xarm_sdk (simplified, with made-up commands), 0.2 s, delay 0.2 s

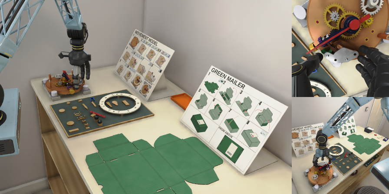R 457 525 68, 0 2 -100, 37 93 2, 98, tips 0 -61 176, 30 59 178, 0 60 178, -30 59 178. Base. Camera 290 -1028 804, 29 83 -47, 95 -31 5
arm.set_servo_cartesian([457.0, 525.4, 67.9, 179.1, -0.5, 158.4])
arm.set_gripper_position(547)
arm.move_thumb(0.0, -61.4, 176.2)
arm.move_index(30.3, 59.4, 178.1)
arm.move_middle(0.0, 59.9, 178.4)
arm.move_ring(-30.3, 59.3, 178.2)
base.move(0.0, 0.0, 0.0)

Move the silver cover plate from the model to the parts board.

arm.set_servo_cartesian([456.6, 525.0, 68.4, 179.0, -0.5, 158.4])
arm.set_gripper_position(473)
arm.move_thumb(0.0, -52.7, 176.2)
arm.move_index(30.3, 50.8, 178.1)
arm.move_middle(0.0, 51.8, 178.4)
arm.move_ring(-30.3, 50.7, 178.2)
base.move(0.1, 0.1, 0.0)
